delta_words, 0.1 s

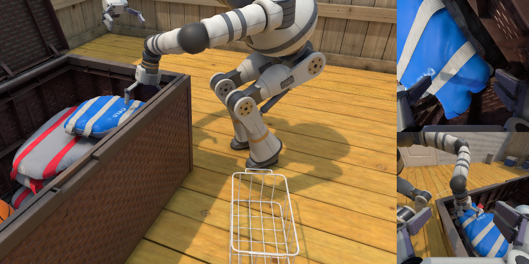R -270 357 1267, 49 43 -76, -81 -9 -58, 120. L -220 618 1114, -25 96 -14, 85 28 45, 120. Camera 1010, -1 56 83, 100 1 0

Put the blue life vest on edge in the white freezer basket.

R right 0 tipaway 0 open 1 L left 2 down 17 tipnear 2 tipleft 4
